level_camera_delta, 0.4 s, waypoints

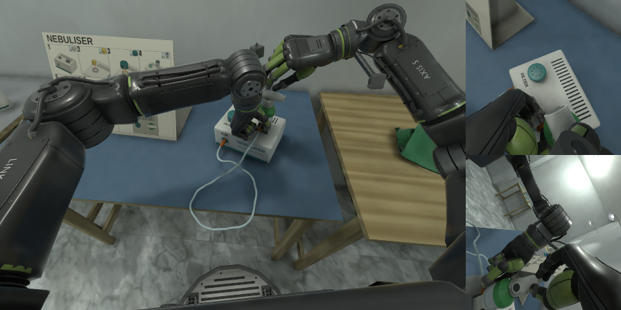R 95 256 425, -55 79 28, -82 -44 -37, 12, tips 22 33 124, 23 58 124, 6 62 125, -10 40 67, -21 39 60. L 81 387 396, 66 75 5, 71 -60 -38, 1, tips 18 -34 107, 19 -54 110, 7 -45 62, -11 -43 55, -22 -42 51. Base. Camera 490, 0 78 62, 100 0 0

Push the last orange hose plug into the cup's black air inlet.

R500436500500500500504t494498500i501504501m500501500r500500500l500500500 L499499499500500500525t498518500i497480498m500501506r500502504l501501503 B500500500
